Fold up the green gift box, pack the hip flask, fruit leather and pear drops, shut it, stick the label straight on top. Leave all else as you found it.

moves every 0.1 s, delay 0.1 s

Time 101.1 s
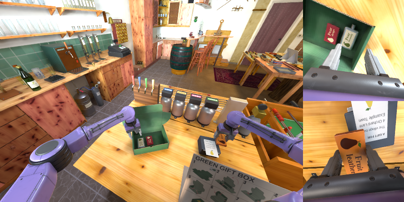C539 R615661348500600500404500528058e626579269 L469657350515599492409511459058e411590288

R423497509500490500500e487505527 L474478491490480486496
R423498509500490500500e485506531 L474479494490480486500
R423498509500490500500e482506534 L474480496491480486496
R423499509500490501500e478506537 L474481498491480485500
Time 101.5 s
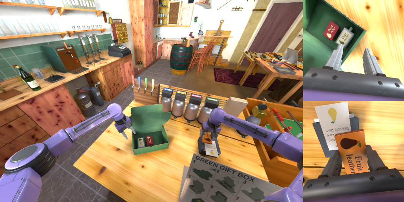C539 R593660351500600500402501518058e622580278 L462650347530595488421518441050e399589283

R423499509500490501500e475506538 L475482500491480485496
R423499509500490501500e471506539 L475483502490480485500
R423498510500490500500e466505541 L475484504490480486496
R424499510500490500500e462504541 L475486506490480486500
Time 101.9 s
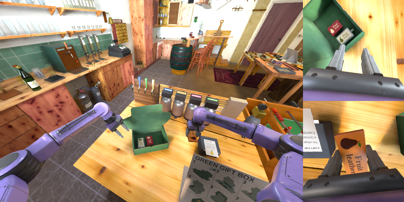C539 R566660354500600500400500505058e615582290 L453644347550586488442523422042e391589277

R424499510500490500500e457507540 L475488507490480486500
R424500510501490500500 L477490509491480486500
R423501509501490501500 L478492512491479486500
R424504509501490501500 L481495516491479486500e496509493
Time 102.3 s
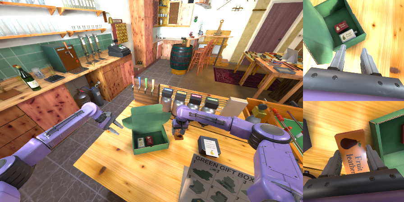C539 R542660357501600499400501494058e602584303 L445640349565576492464521409038e387590273

R426508509500491501500 L483497520491479486500
R436521508500492500500e446516522 L486500523491480486500
R450537506500493500500e451524515 L488502526491480486500
R469555504e463531506 L490504529491480486500
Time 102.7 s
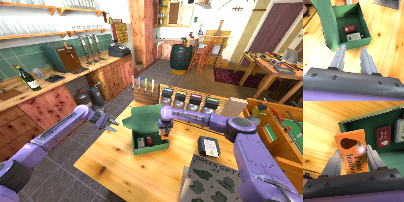C539 R519663360500600499401500484058e584586313 L440639355576565501489515402038e386593272

R485564502e472533500 L493506530491480486500
R496560500 L503511528492482488500
R500547500501500501509 L513515525494486490500
R501529500 L514513517496491494500
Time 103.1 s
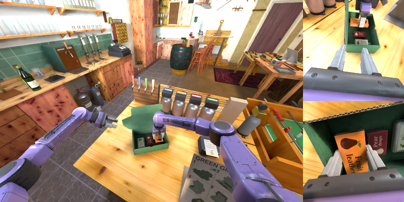C539 R510680361500600499402500480058e573596314 L437641364584553512512505401038e391597274

R502515500
hold
hold
hold
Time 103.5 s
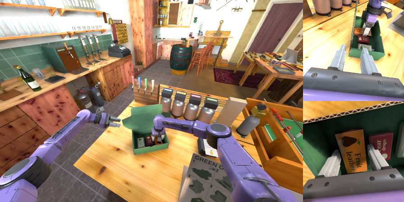C539 R510686362498600500402498480066e571599315 L440644368586549517519500402038e395599278

hold
L500501502
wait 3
L500501503
L499502504
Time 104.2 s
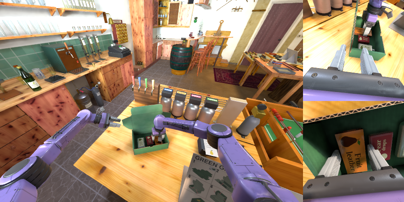C539 R510685362497600500402497480066e572599314 L441644369585549517519500402038e395599278

L499502504
hold
hold
hold
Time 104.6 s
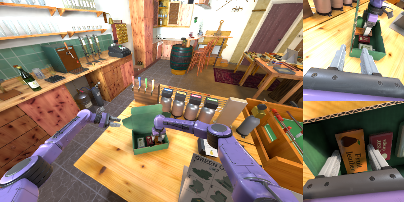C539 R510685362497600500402497480066e572599314 L440644369585549517519501402038e395599278

R502488500
R502466500e509483503
R502444501e516473503
R503433500501499498500e517469503
R508438501501494499500e519472500
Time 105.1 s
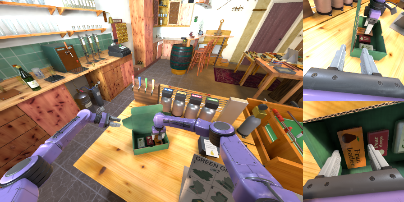C539 R510678361499600500402499480067e575594313 L441644368586549517519500402038e396599277

R513447503501487500497e520476498
R517457506501481501500e522483495
R520463508501478502497
R521465508501476502500
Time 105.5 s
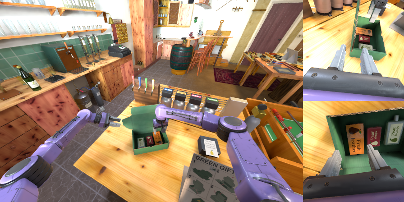C539 R513660362499600501405499470064e581586314 L441644369586549517519500402038e396599278

R522466508502476502497
R520466507502475502500
R520467508502475502497 L500500500
R519467509501475502500e516493492
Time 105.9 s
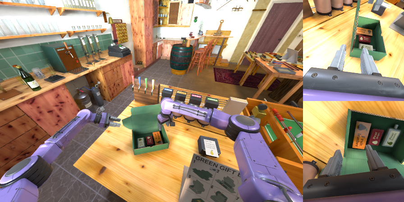C539 R520649365496600503416498446058e587582312 L441644369586549517519500402038e396599277

R519467510501476502497e512495494
R517468511502476502500
R515470513502476502497
R512473516502476502500
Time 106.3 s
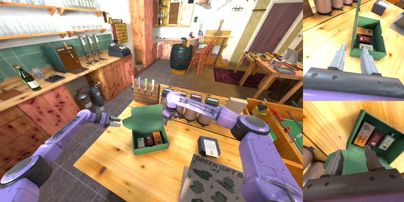C539 R525640367493600503431497427052e592581310 L441644369586549517519500402038e396599277

R510476519502476502497
R508481523502475502500
R507485527502475502497
R506489530502475502500e482502509
